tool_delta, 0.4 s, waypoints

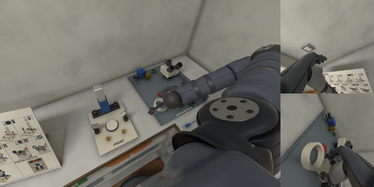R 167 571 420, 47 87 16, -34 0 94, 37, tips 16 21 124, 24 73 126, 6 73 125, -10 42 57, -22 42 51. L -475 200 176, 0 100 0, 65 0 -76, 96, tips 15 12 123, 21 -106 124, 4 -106 125, -13 -107 122, -28 -104 102. Base. Head -40 50. Camera 643, 0 77 64, 100 0 0

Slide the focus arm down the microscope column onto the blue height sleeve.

R504505488499499498485t504547478i497473491m499475490r500501499l500500501 L499500500 B500500500 E500499
